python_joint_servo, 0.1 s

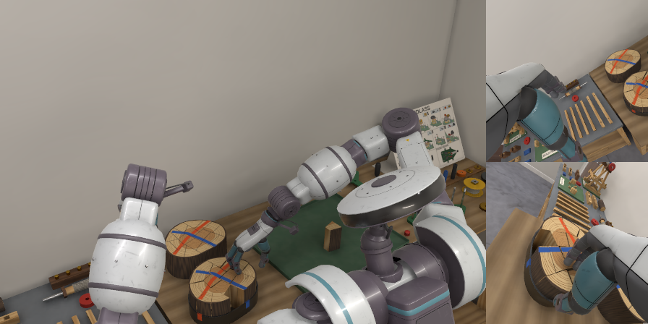R joints 136 31 -120 120 85 -28 15, 574 82 128, 3 1 -100, 25 97 2, 61, tips 21 17 153, 29 99 155, 5 99 154. L joints 107 94 -30 122 100 -101 31, 433 476 515, 0 0 -100, -100 0 0, 119, tips 21 14 152, 30 -130 154, 6 -130 154. Torso joints 458. Base. Camera -606 812 1368, 73 -44 -52, -52 -85 -1
right.servo_j([2.370, 0.539, -2.102, 2.087, 1.485, -0.481, 0.256])
right.gripper.move(0.061)
right.move_thumb(0.021, 0.017, 0.153)
right.move_index(0.029, 0.099, 0.155)
right.move_middle(0.005, 0.099, 0.154)
left.servo_j([1.860, 1.634, -0.525, 2.134, 1.745, -1.757, 0.540])
left.gripper.move(0.119)
left.move_thumb(0.021, 0.014, 0.152)
left.move_index(0.030, -0.130, 0.154)
left.move_middle(0.006, -0.130, 0.154)
torso.move(0.458)
base.move(0.000, 0.000, 0.000)

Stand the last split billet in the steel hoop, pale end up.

right.servo_j([2.394, 0.560, -2.073, 2.090, 1.582, -0.509, 0.168])
left.servo_j([1.861, 1.634, -0.524, 2.135, 1.746, -1.758, 0.541])
